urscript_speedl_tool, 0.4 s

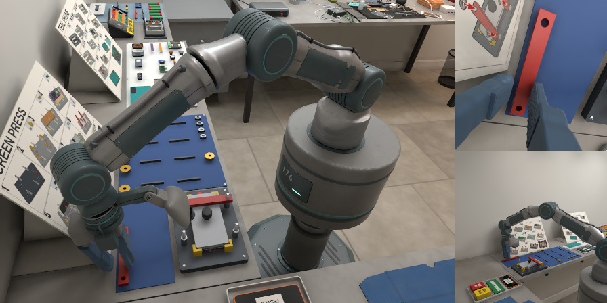R -168 629 395, 15 99 3, 97 -15 21, 25. Base. Camera 657, 4 64 77, 100 -6 0

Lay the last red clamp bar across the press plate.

speedl(in_tool([0.056, 0.011, -0.002, 0.00, 0.00, 0.00]), a=5)
rq_move(185)
set_base([0.000, 0.000, 0.000])
